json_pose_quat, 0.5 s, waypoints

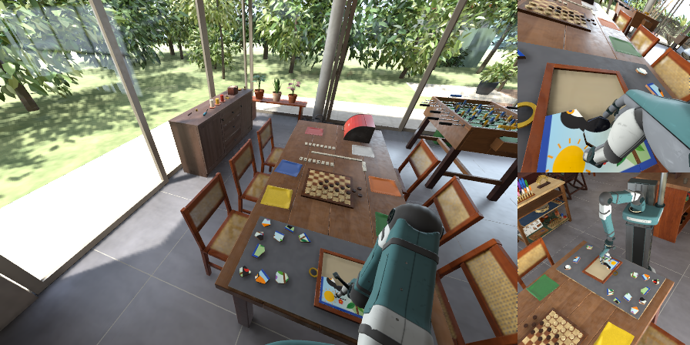R 419 -151 806, 8 31 -95, 59 -78 -21, 44, tips 15 6 124, 15 87 126, 6 44 74. Base. Camera 26 183 1744, 79 9 -61, 11 -99 0
{"arm": {"position": [0.419, -0.151, 0.806], "rotation": [0.138, -0.939, -0.301, -0.089], "gripper": 0.044, "thumb": [0.015, 0.006, 0.124], "index": [0.015, 0.087, 0.126], "middle": [0.006, 0.044, 0.074]}, "base": [0.000, 0.000, 0.000]}

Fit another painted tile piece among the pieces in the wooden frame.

{"arm": {"position": [0.417, -0.149, 0.815], "rotation": [0.138, -0.939, -0.303, -0.088], "gripper": 0.043, "index": [0.015, 0.085, 0.125]}}
